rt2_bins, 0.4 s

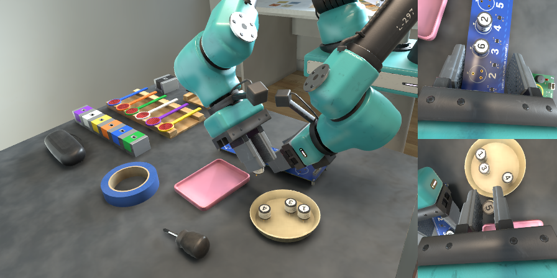R 798 48 88, 6 62 -78, 100 -9 0, 18. L 687 24 26, 4 -77 -64, -100 -4 -1, 59. Camera 1181 339 433, -58 -62 -52, -68 73 -11

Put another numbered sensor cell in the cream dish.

0 153 184 117 131 128 124 231 128 128 128 128 128 128 125
